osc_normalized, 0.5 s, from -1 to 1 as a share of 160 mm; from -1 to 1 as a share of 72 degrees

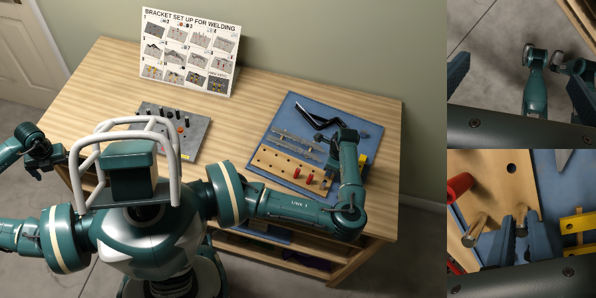R 135 -633 67, 0 0 -100, 71 -71 0, 15. L 347 269 156, 0 0 -100, 0 -100 0, 110. Base. Camera -363 -70 1200, 52 -17 -84, -29 -96 1

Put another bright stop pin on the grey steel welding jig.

[0.028, 0.038, 0.375, 0.000, 0.000, 0.000, 1.00, 0.000, 0.000, 0.000, 0.000, 0.000, 0.000, -1.00, 0.000, 0.000, 0.000]
